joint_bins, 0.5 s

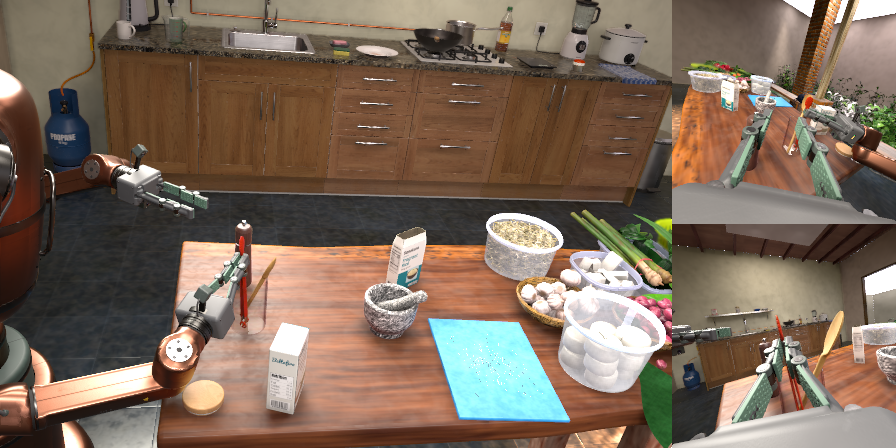R joints -16 24 14 105 -39 46 -115, 496 -375 172, 82 52 22, 51 -85 11, 6. L joints 27 22 -36 114 -124 29 -25, 501 -166 212, 42 -90 -7, -91 -42 -5, 44. Torso joints 286. Camera -107 -1293 873, 61 64 -47, 76 -64 10

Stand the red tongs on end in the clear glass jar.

128 128 128 128 128 128 128 104 128 128 128 128 128 128 128 80 128
